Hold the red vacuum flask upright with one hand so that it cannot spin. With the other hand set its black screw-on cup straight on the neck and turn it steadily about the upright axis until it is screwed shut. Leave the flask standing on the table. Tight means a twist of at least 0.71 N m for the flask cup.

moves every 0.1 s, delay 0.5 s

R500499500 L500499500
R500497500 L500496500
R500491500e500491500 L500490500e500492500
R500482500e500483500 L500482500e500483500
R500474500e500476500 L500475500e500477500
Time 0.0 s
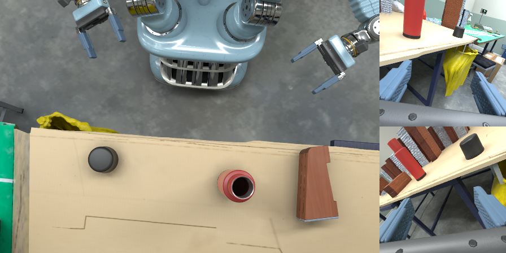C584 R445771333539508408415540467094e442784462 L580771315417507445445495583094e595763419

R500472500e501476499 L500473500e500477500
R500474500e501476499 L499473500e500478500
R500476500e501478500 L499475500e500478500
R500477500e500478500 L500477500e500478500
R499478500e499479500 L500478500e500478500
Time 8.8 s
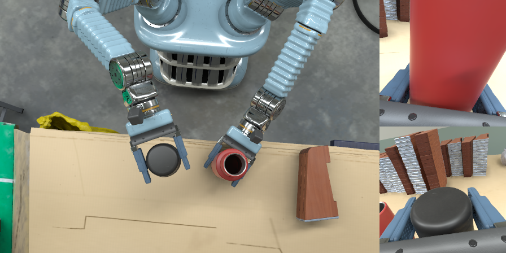C584 R495712248538518409408500462077e434748355 L522771247445514418417500555078e585736365

R502496501499499500500
hold
hold
R500498501
hold
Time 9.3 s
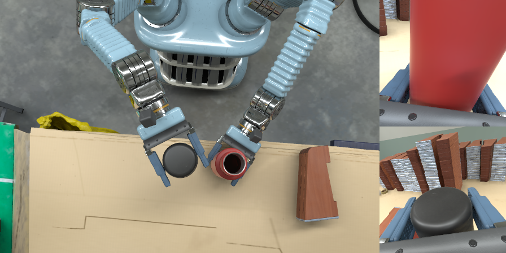C584 R502706248546518413412500453077e442749349 L522772247445514418417500555078e585736365

hold
R512499501500496500500
R526500501500492500500
R544502501500486500500
R553502502500483500500
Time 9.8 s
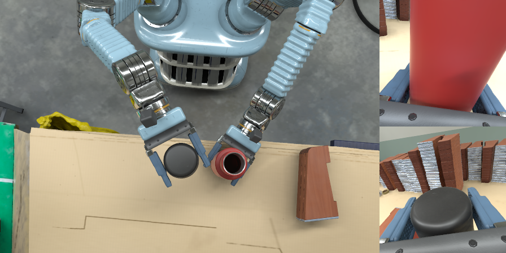C584 R502706248546517413412500453077e442749349 L522772247445514418417500555078e585736364

R551502502500483500500
R541501502499487499500
R530501502499490499500
R521500501500493500500
R512499501500496500500
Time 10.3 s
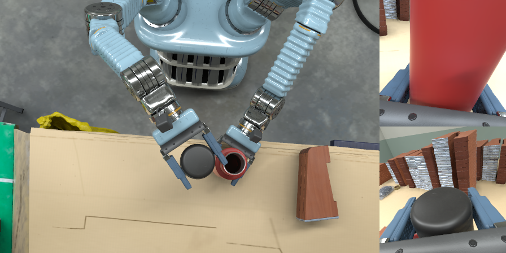C584 R517707248560518422421500439077e451752342 L522772247445514418417500555078e585736365

R507499502500498500500
hold
hold
hold
hold
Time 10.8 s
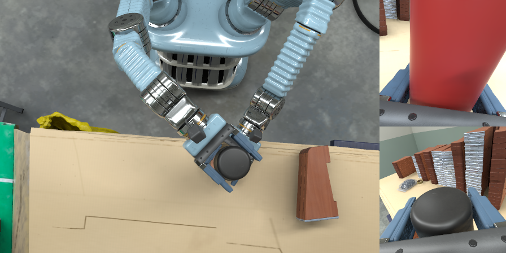C584 R532708249572518433432500427077e465755338 L522772247445514418417500555078e585736364

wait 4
R499499501
R500501500
R501502500500500501500
R501503501
R501504502
R499505501
R499505501
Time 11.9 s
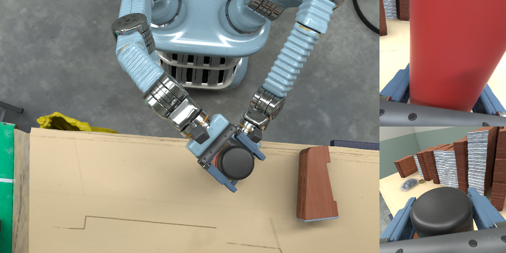C584 R533708249573517433432500426077e465755338 L522772247445514418417500555078e585736364

R499504502
R500504502
R500504501
R499504501
R499504502
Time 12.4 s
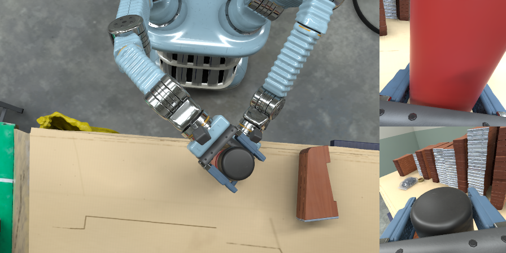C584 R533711248572518433432499426077e461756337 L522772247445514418417500556078e585736365

R499504501
R500504501
R500504501
R499504501
R499504501
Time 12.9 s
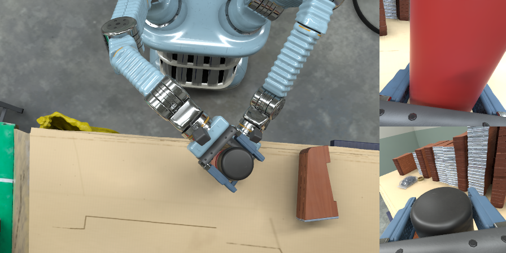C584 R533714248572518433432499426077e456757336 L522772247445514418417500556078e585736364

R499504501
R499504501
R499504501
R499505501
R499505501
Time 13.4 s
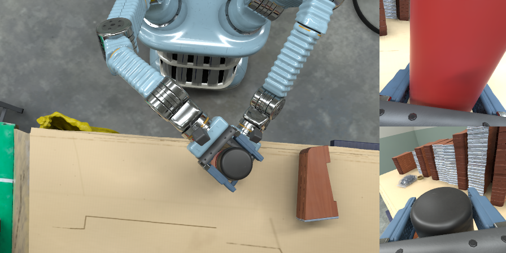C584 R533716248572518433432499426077e453758336 L522772247445514418417500556078e585736364

R499504501
R499504501
R499505501
R499505501
R499504501
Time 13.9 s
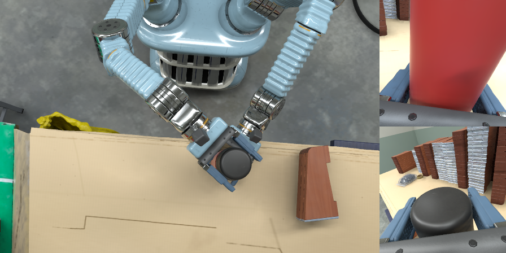C584 R533720249573518434432500426077e450758336 L522772247445514418417500556078e585736364

R499504501
R499504501
R499504501
R499504501
R499505501
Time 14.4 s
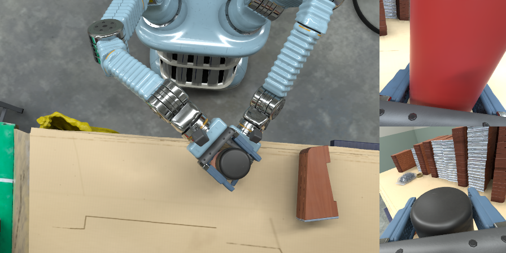C584 R533722249573518434432500426077e447759336 L522772247445514418417500555078e585736364

R499498501500500500500 L500497501
hold
hold
R500498501
hold
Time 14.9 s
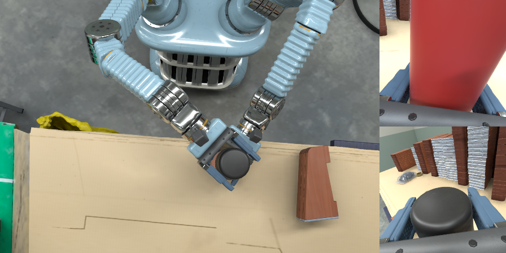C584 R533724249573518434433500426077e445760336 L522772247445514418417500556078e585736364

hold
R498499500499504501500
R497499499499509501500
R496499498499515501500
R495499498499518501500
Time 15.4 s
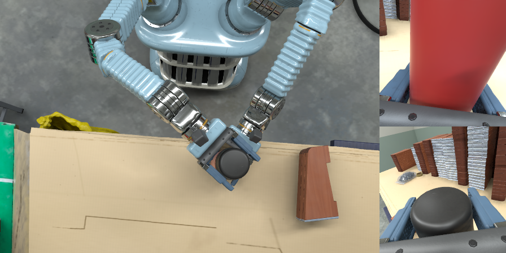C584 R533724249573518434433500426077e446760336 L522772247445515418417500556078e585736365

R495499498500519501500
R494499498500519501500
R494499499500520501500
R493499499500520501500
R494499499500520501500
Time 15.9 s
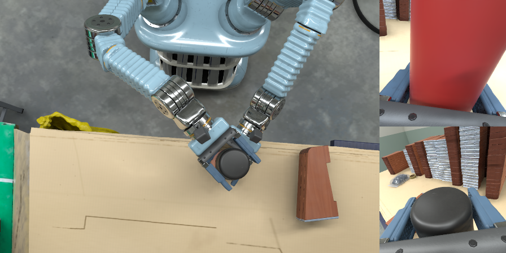C584 R532724248562518424423500437077e447754341 L522772247445514418417500556078e585736364

R493499500500520501500
R493499501500519501500
R493499501500519501500
R493499501500519501500
R494499501500519501500
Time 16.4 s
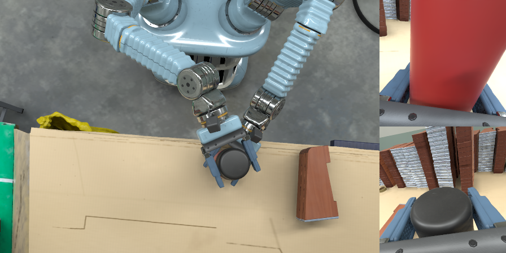C584 R529725246530518406405500469077e455747348 L522771247445514418417500556078e585736364

R493499502500520501500
R494499502500519501500
R494499503500516501500
R495499502500513501500
R497499502500508501500
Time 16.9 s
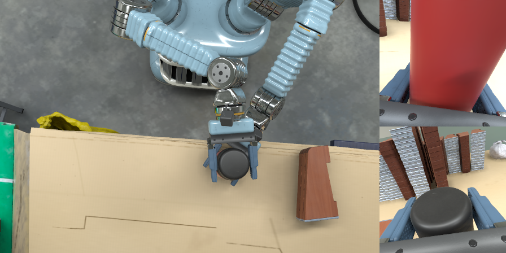C584 R526725246501518402400500499077e469747347 L522771247445514418417500556078e585736364

hold
hold
R499499501500497501517
R500499501500494501500
R502499500499488501500
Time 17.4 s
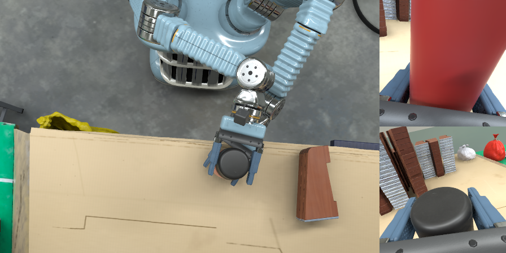C584 R524725246473518405404500527077e485751346 L522771247445514418417500556078e585736364

R505498500498482500500
R506499500497476500500
R508499501497472500500
R509500502497469499500
R510500503497469499500
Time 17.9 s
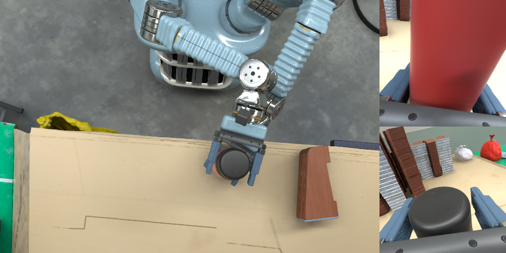C584 R524725246477518404403499523094e479749346 L522771247445514418417500555078e585736365

R509500504497469499500
R509499506497468498500
R509498507497468498500e466523481
R508498507498469498500e471537467
R507497507498469498500
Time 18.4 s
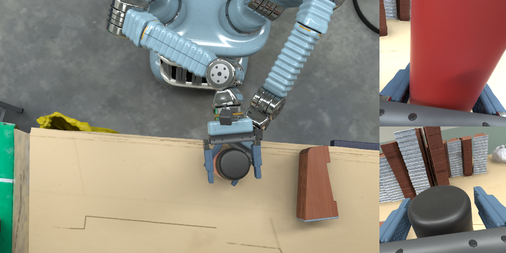C584 R529726246525512404403499474094e455745349 L522771247445514418417500555078e585736365

R504496507499469498500
R503496508499469499500
R503497508499470499500
R503498508499474499500
R503499507500481499500
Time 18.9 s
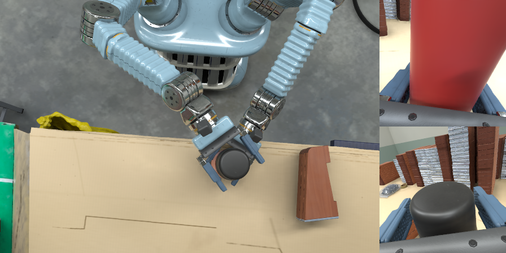C584 R533726248567509426426500433094e441758339 L522771247445514418417500555078e585736365

R502499505500489499500
hold
hold
hold
hold
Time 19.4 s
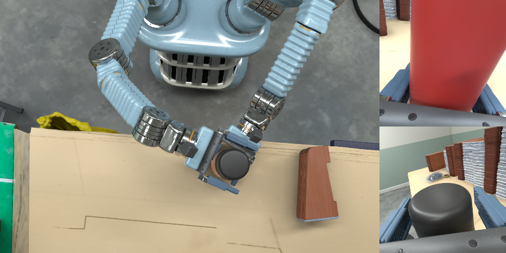C584 R535726251594507466466500406094e452773325 L522771247445514418417500555078e585736365

hold
R500498502
hold
hold
hold
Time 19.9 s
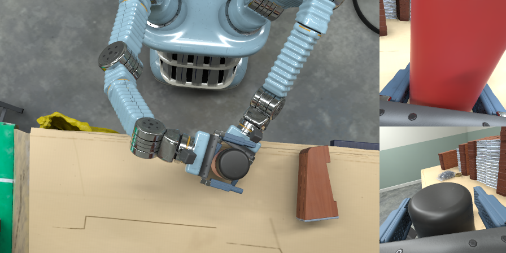C584 R535726252596507472472500404094e454773324 L522771247445514418417500556078e585736365

R500498501500500500460
R500498501500501500460
R499498500500505500460
R498499499500509500460
R498499498500513500490
R497499497500517500490
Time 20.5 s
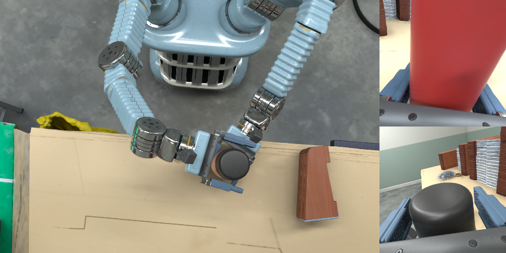C584 R535726252596507472471500404094e454773325 L522771247445514418417500556078e585736365

R497499496500519500490
R496499496500520500500
R496499497500520501500
R496499497500520501500
R495500497501520501500
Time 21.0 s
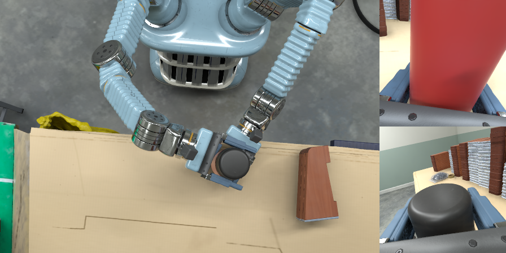C584 R535726251591507459458500409077e446771327 L522771247445514418417500556078e585736365

R495500497501520501500
R495500498501520501500
R494500498501520500500
R493500498501520500500
R493500498501520500500
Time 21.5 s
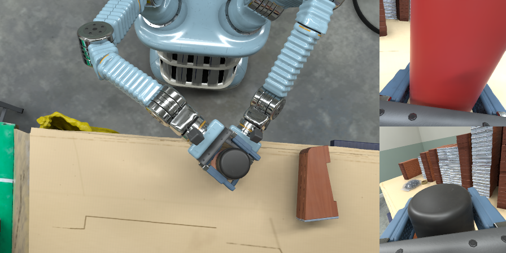C584 R533726248572507431430500428077e441757340 L522771247445514418417500556078e585736365

R493500499501521500500
R493499499500521500500
R493499500500520500500
R493499500501520500500
R493499500501520500500
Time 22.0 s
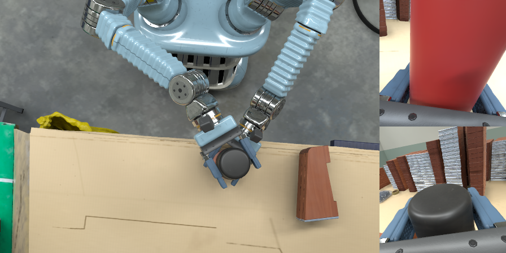C584 R531726246545507411411500455077e449745351 L522771247445514418417500556078e585736364

R493499501500520500500
R493499502500520500500
R493499502500521500500
R493499503500520500500
R493499503500520500500
